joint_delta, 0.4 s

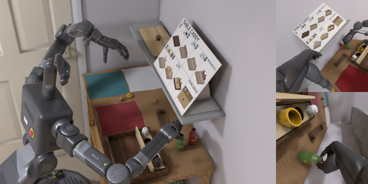R joints 88 75 -63 92 105 -52 -79, 606 -407 103, 65 -17 -74, 26 97 0, 10, tips 15 29 124, 15 62 126, 6 45 62, -10 43 56, -22 42 51. L joints 137 26 -65 96 -88 84 -137, 450 -11 392, 21 -16 -97, -77 58 -26, 96, tips 15 12 123, 21 -106 124, 4 -106 125, -13 -107 122, -28 -104 102. Torso joints 146. Base. Camera -270 -1378 1468, 41 65 -64, 86 -52 2

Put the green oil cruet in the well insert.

R523510514532484476546490t501510498i501490497m500500501r500500500l501499501 L500501500501500500501500 B500500500
